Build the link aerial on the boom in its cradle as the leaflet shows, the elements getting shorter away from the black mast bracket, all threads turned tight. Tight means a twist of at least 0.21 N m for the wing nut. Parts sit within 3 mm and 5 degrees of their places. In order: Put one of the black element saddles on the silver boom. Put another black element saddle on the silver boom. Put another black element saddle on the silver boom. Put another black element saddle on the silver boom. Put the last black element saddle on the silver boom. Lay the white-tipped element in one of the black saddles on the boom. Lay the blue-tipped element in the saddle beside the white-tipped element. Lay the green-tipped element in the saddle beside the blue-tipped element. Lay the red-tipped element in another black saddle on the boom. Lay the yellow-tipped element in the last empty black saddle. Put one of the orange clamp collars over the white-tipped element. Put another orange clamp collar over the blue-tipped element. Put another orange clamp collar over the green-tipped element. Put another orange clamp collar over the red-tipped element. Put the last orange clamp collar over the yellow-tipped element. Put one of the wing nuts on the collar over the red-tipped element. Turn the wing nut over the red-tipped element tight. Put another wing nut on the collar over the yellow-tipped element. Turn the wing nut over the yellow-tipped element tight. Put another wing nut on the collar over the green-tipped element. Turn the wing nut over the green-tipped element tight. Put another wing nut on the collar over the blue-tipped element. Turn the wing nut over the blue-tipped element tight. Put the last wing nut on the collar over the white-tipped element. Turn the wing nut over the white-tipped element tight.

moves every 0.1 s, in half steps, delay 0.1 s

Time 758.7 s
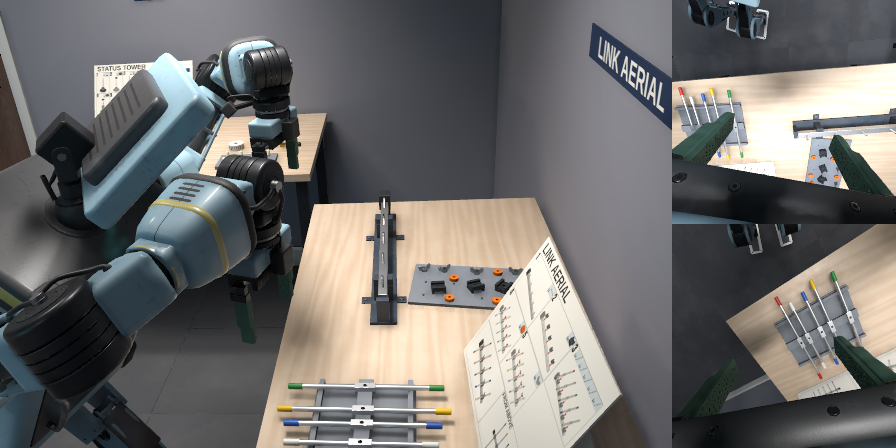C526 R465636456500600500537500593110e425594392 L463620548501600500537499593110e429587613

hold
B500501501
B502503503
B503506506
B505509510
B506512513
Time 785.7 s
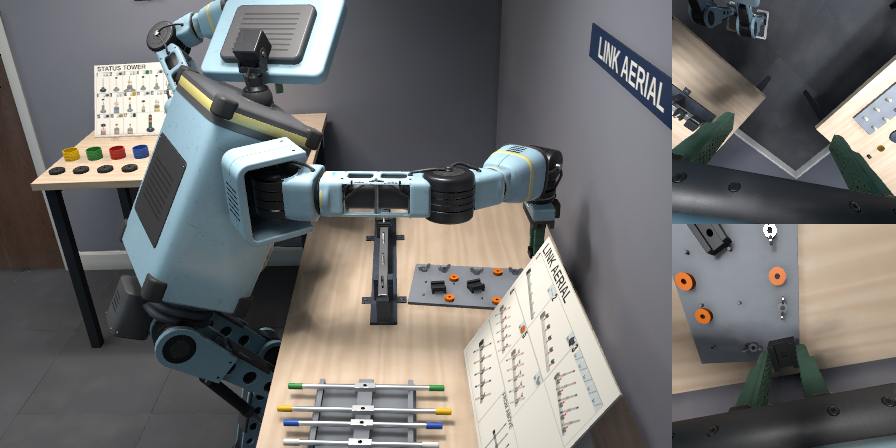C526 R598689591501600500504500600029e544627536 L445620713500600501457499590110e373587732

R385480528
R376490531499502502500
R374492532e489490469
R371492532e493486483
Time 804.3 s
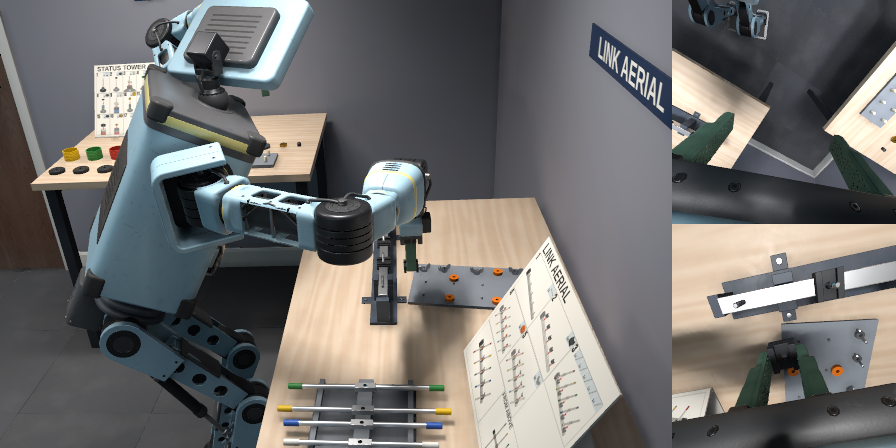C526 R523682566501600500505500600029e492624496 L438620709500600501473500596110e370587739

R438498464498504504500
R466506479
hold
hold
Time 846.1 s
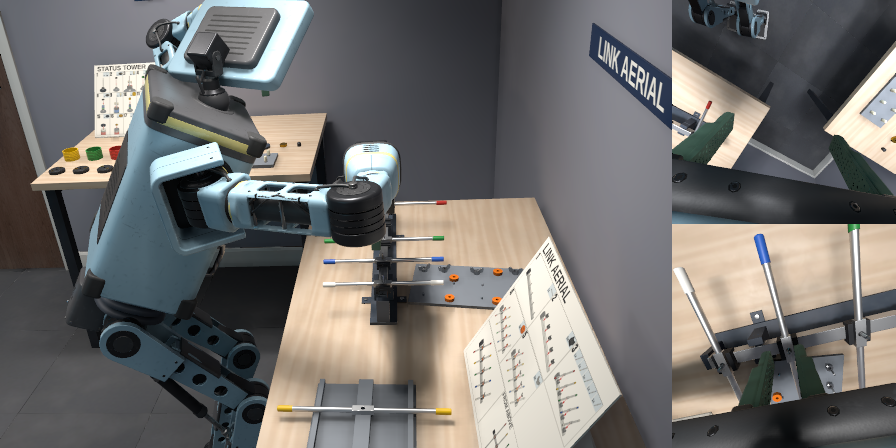C526 R509681578501600500509500600025e496621502 L438620709500600500473500596110e370587740

R485514372
R485516372
R486512374
R486510374
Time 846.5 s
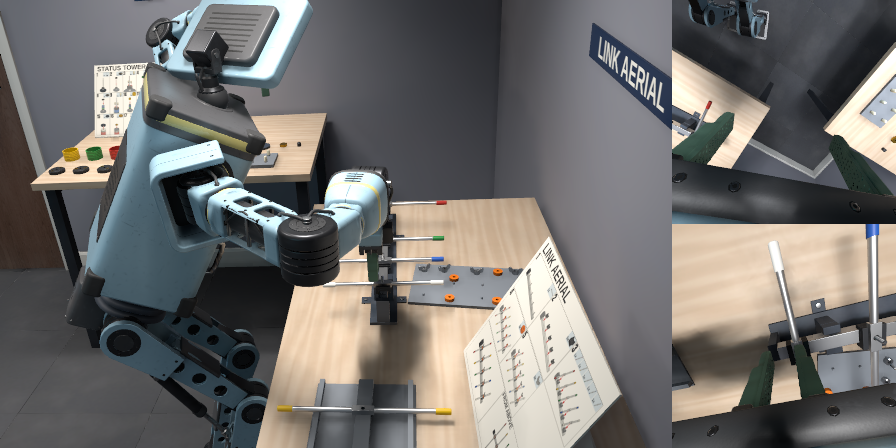C526 R506684550501600500509500600025e474625480 L438620709500600500473500596110e370586740

R486512374
R486512374499502502500e381520447
R487512373500502500500e384520462
R487512373e389518474
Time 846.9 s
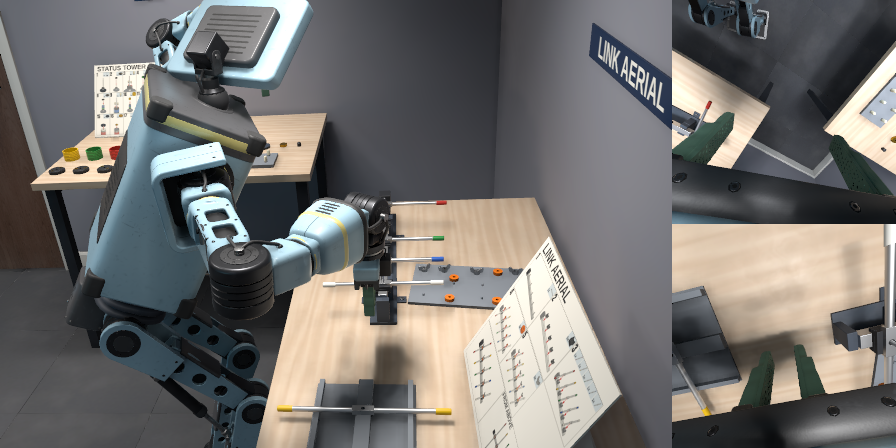C526 R503686522500600500510500600025e448629468 L438620709500600501473500596110e371587740

R487512373e400514482 Le500500500
R486514374e413510492
R486516374e426506494
R485524376e440506497
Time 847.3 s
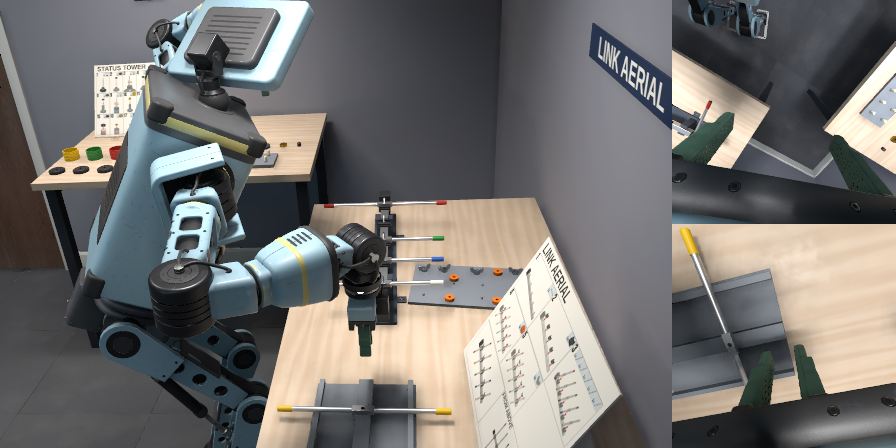C526 R500689494500600500510500600025e429631465 L438620709500600501473499596110e371587740

R489542403e462504500
R496566445e487504500
R498562478
R500530496
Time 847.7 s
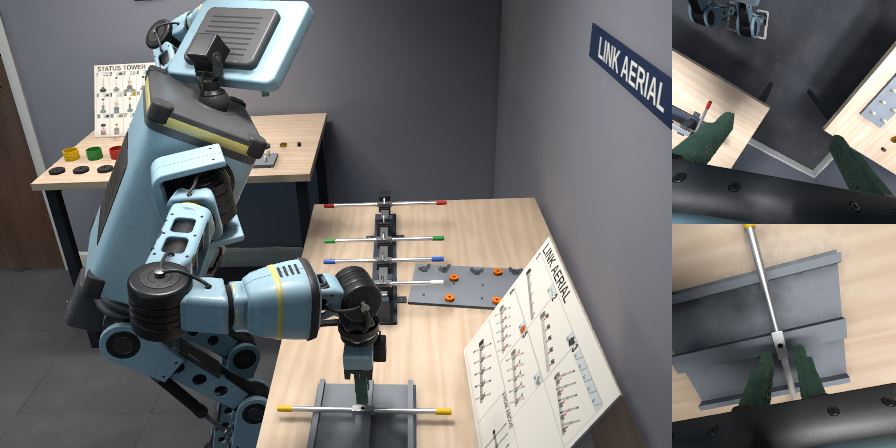C526 R498701480500600500510500600025e424632466 L438620709500600501473499596110e371588739

hold
hold
hold
R500510500
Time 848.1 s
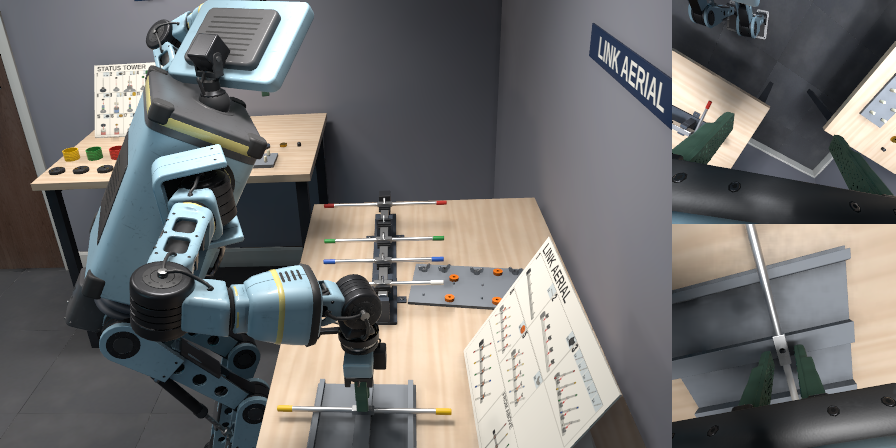C526 R498702480500600500510500600025e424632465 L438620709500600501473499596110e371588739

R498518499
R498518499
R501512498
R501506498500502500500
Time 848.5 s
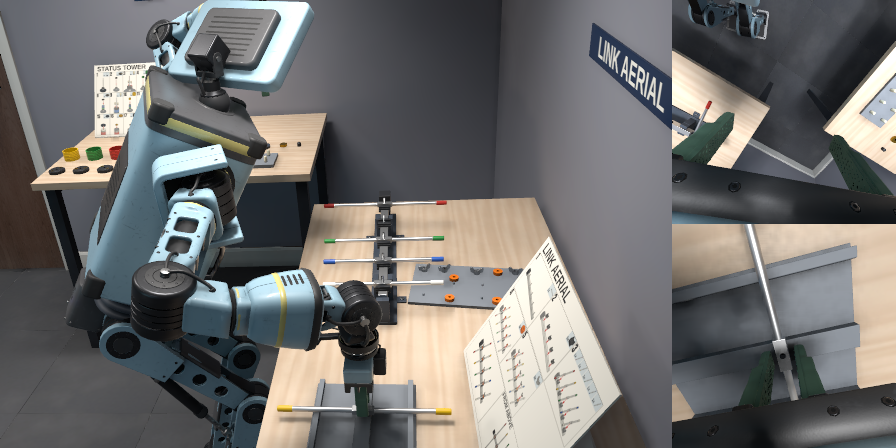C526 R498705480500600500510500600025e425632465 L438620709500600501473499596110e371588739

hold
hold
R500500500500500500475
hold
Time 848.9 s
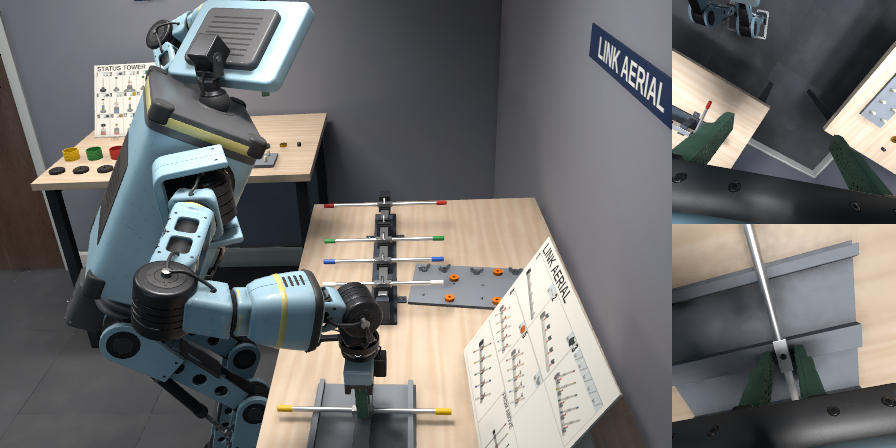C526 R498705480500600500510500599016e425632465 L438620709500600501473499596110e371588739

hold
hold
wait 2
R499472531
R498446567
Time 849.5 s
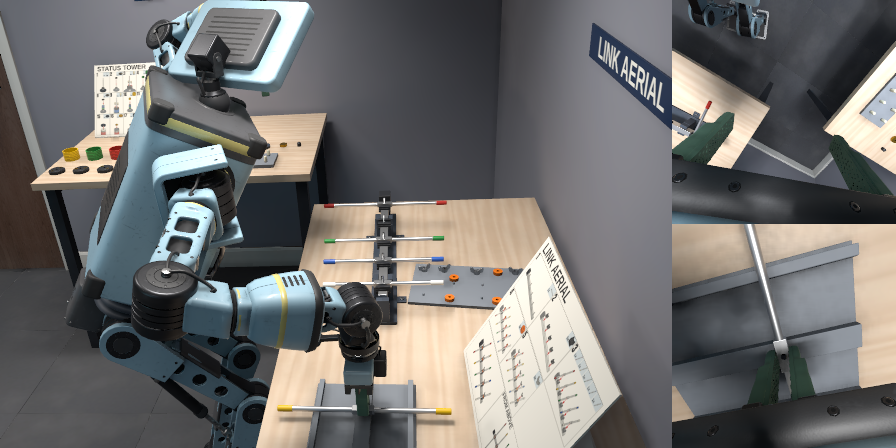C526 R498703483500600500510500599013e425632465 L438620709500600501473499596110e371588739

R498446597e519502499 Le499500502
R496458616e538506502
R498462626502498501500
R497464628
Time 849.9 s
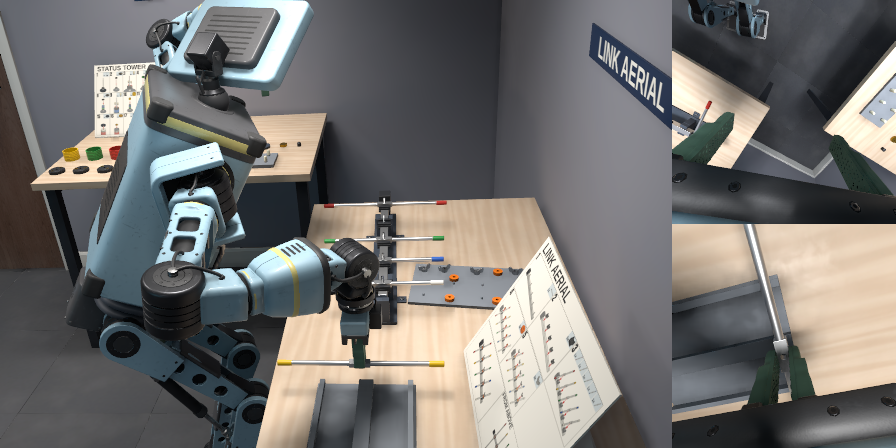C526 R497692506501600499510500599013e432631466 L438620709500600501473499596110e371587740

R497464628
R497462628
R497464628499498502500
R498464626
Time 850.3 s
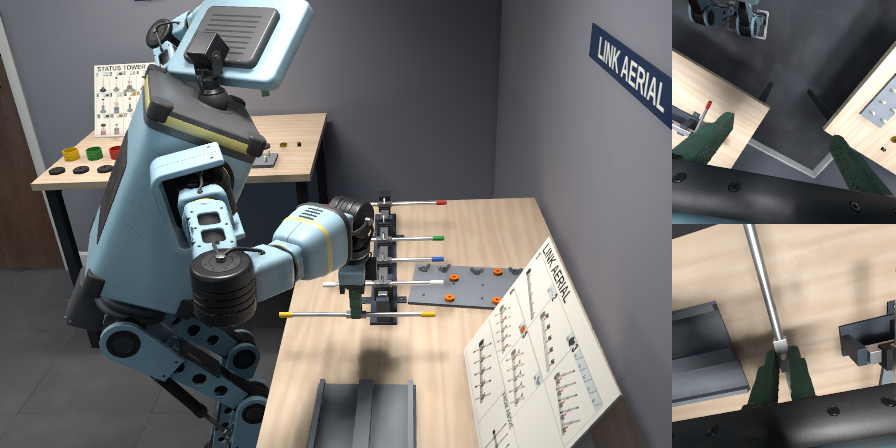C526 R497685534500600499509501600013e455628470 L438620709500600501473499596110e371587740

R499468627e629474561
R504472627e628466578
R515478628e625468597
R524486627e615472608
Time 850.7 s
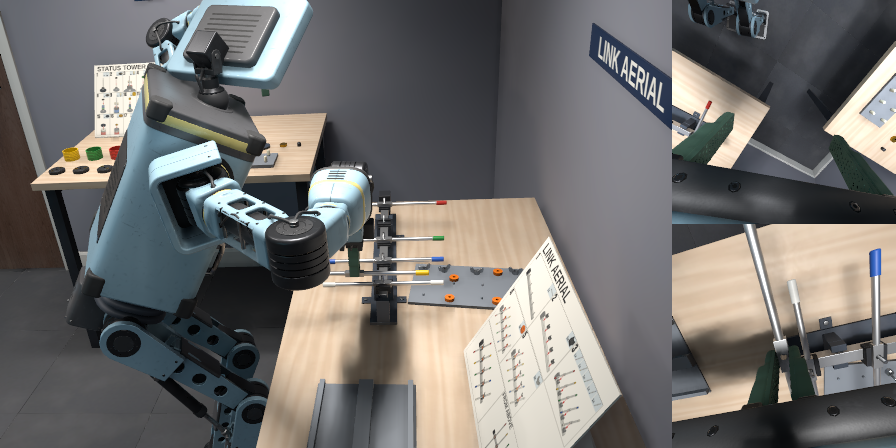C526 R498679562500600499509501600013e483622487 L438620709500600501473499596110e371587740

R532494626e597478614
R536498626e580484621
R539500626501498498500e569490621
R541500627e555492621
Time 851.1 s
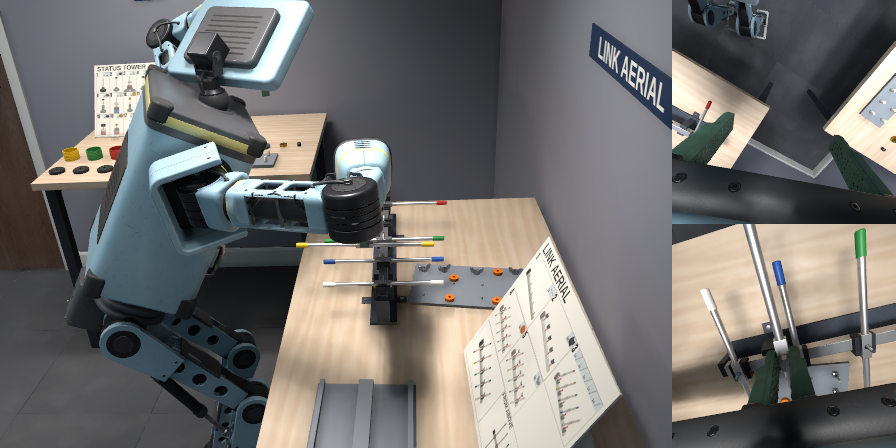C526 R505678589500600499508501600013e502618513 L438620709500600501473499596110e371587740

R541500627e542494623
R542500625
R542502625
R540506619
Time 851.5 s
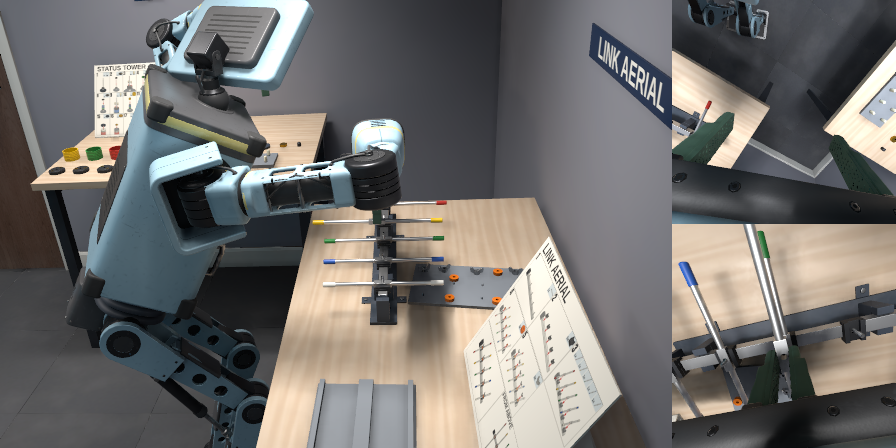C526 R514678617499600499508501600013e510618541 L438620709500600501473499596110e371587740

R533520598
R525532568502498496500e499516570
R516526534
hold
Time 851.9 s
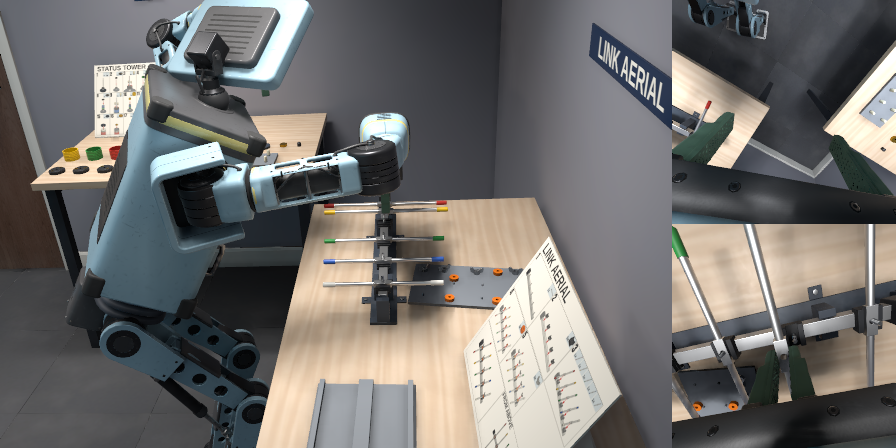C526 R519683633500600499507501600013e510621558 L438620709500600501473499596110e371587740

hold
hold
hold
hold
R501500498
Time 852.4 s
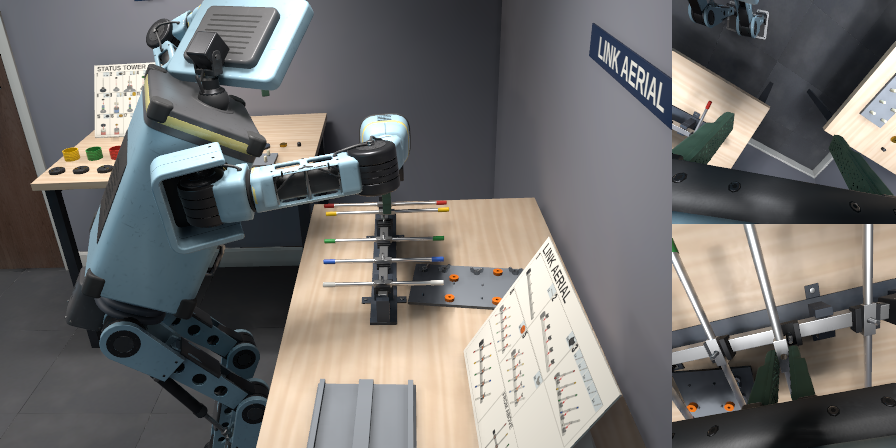C526 R519683633501600500507500600013e510621557 L438620709500600501473499596110e371587740

R502500496
hold
hold
hold
R492502511500502500500
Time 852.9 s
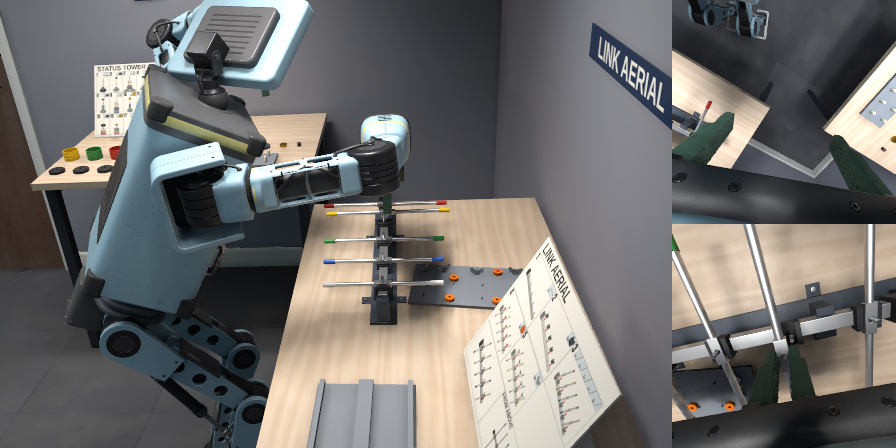C526 R519683633501600500507500600013e510621557 L438620709500600501473499596110e371587740

R486502522
R489504517500502500500
R494506506
R500508500
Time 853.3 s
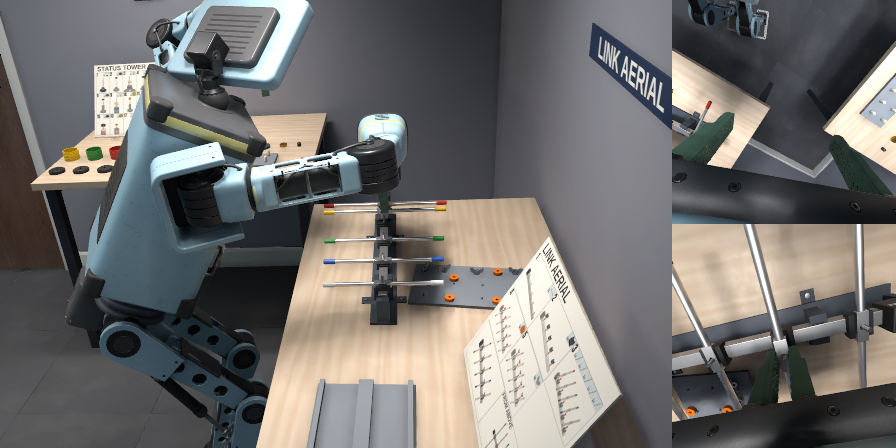C526 R517684636500600500509500600013e510621560 L438620709500600501473499596110e371587740

R500508500
R500510500
R500510500
R500506500
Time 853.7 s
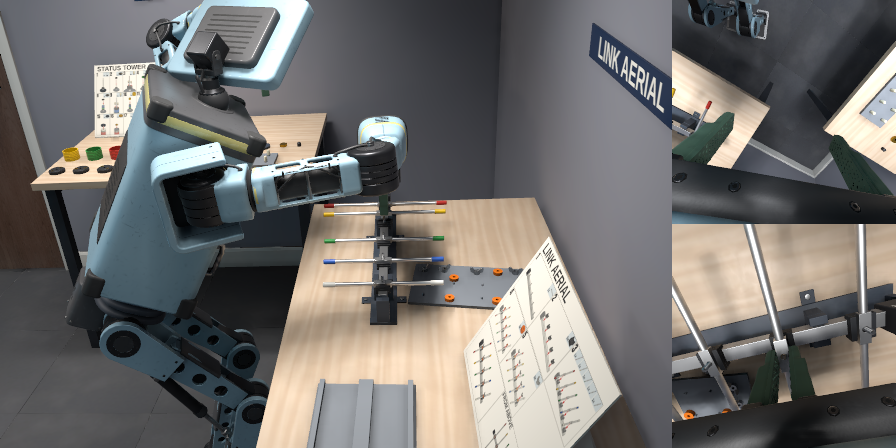C526 R517686636500600500509500600013e510623560 L438620709500600501473499596110e371587740

hold
R500500500
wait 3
R501508498
R499516497
